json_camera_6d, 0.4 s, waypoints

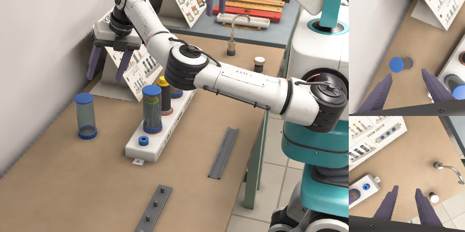R 146 -372 1807, -1 83 55, 86 -28 43, 43. L -201 -117 1473, -33 71 62, 90 4 43, 75. Base. Camera 1807, 0 -83 -56
{"right": {"position": [0.146, -0.372, 1.807], "rotation": [-0.513, -0.479, 0.712, 0.858, -0.278, 0.431], "gripper": 0.043}, "left": {"position": [-0.201, -0.117, 1.473], "rotation": [-0.282, -0.702, 0.654, 0.899, 0.045, 0.435], "gripper": 0.075}, "base": [0.000, 0.000, 0.000]}

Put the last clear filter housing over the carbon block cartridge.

{"right": {"position": [0.198, -0.423, 1.877], "rotation": [-0.814, -0.330, 0.478, 0.581, -0.456, 0.675], "gripper": 0.037}, "left": {"position": [-0.247, -0.114, 1.481], "rotation": [-0.714, -0.679, 0.173, 0.530, -0.362, 0.767], "gripper": 0.078}, "base": [0.000, 0.000, 0.000]}
